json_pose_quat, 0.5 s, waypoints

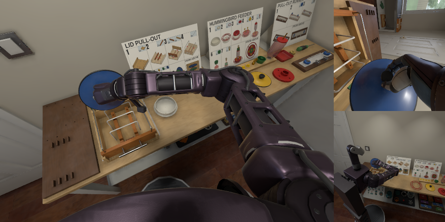R 455 183 233, 70 27 -66, -36 93 0, 22, tips 12 21 104, 19 58 105, 4 54 105, -9 36 47, -18 35 43. Base. Head -5 58. Camera 121 -7 622, 53 -5 -85, -9 -100 0
{"arm": {"position": [0.455, 0.183, 0.233], "rotation": [0.407, -0.164, 0.895, 0.077], "gripper": 0.022, "thumb": [0.012, 0.021, 0.104], "index": [0.019, 0.058, 0.105], "middle": [0.004, 0.054, 0.105], "ring": [-0.009, 0.036, 0.047], "little": [-0.018, 0.035, 0.043]}, "base": [0.000, 0.000, 0.000], "head": [-0.093, 1.006]}

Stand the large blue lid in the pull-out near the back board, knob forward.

{"arm": {"position": [0.461, 0.182, 0.176], "rotation": [0.416, -0.142, 0.896, 0.059], "gripper": 0.007, "thumb": [0.014, 0.049, 0.094], "index": [0.017, 0.040, 0.099], "middle": [0.005, 0.044, 0.100], "little": [-0.018, 0.034, 0.044]}, "base": [0.000, 0.000, -0.001], "head": [-0.096, 1.006]}
